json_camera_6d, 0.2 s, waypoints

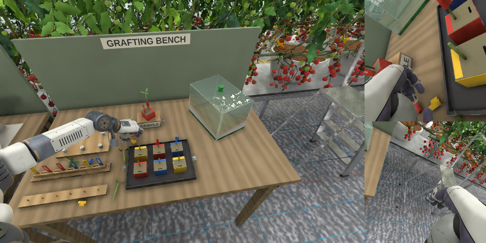R 588 96 263, 0 71 71, 26 -68 68, 96, tips 15 -12 123, 21 106 124, 4 106 125, -13 107 122, -28 104 102. L -239 85 823, -10 59 80, -83 39 -39, 16, tips 17 -25 107, 17 -69 108, 6 -44 74, -10 -40 66, -22 -39 59. Base. Head 15 45. Camera 665, 0 -71 -71
{"right": {"position": [0.588, 0.096, 0.263], "rotation": [-0.967, -0.180, 0.181, 0.255, -0.683, 0.685], "gripper": 0.096, "thumb": [0.015, -0.012, 0.123], "index": [0.021, 0.106, 0.124], "middle": [0.004, 0.106, 0.125], "ring": [-0.013, 0.107, 0.122], "little": [-0.028, 0.104, 0.102]}, "left": {"position": [-0.239, 0.085, 0.823], "rotation": [0.542, 0.707, -0.455, -0.834, 0.386, -0.394], "gripper": 0.016, "thumb": [0.017, -0.025, 0.107], "index": [0.017, -0.069, 0.108], "middle": [0.006, -0.044, 0.074], "ring": [-0.010, -0.040, 0.066], "little": [-0.022, -0.039, 0.059]}, "base": [0.000, 0.000, 0.000], "head": [0.258, 0.784]}

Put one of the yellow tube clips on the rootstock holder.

{"right": {"position": [0.588, 0.096, 0.262], "rotation": [-0.967, -0.180, 0.181, 0.255, -0.683, 0.684], "gripper": 0.096, "thumb": [0.015, -0.012, 0.123], "index": [0.021, 0.106, 0.124], "middle": [0.004, 0.106, 0.125], "ring": [-0.013, 0.107, 0.122], "little": [-0.028, 0.104, 0.102]}, "left": {"position": [-0.239, 0.103, 0.841], "rotation": [0.547, 0.703, -0.454, -0.831, 0.390, -0.397], "gripper": 0.017, "thumb": [0.017, -0.025, 0.107], "index": [0.017, -0.068, 0.108], "middle": [0.006, -0.044, 0.073], "ring": [-0.010, -0.040, 0.066], "little": [-0.022, -0.039, 0.059]}, "base": [0.000, 0.000, 0.000], "head": [0.244, 0.784]}
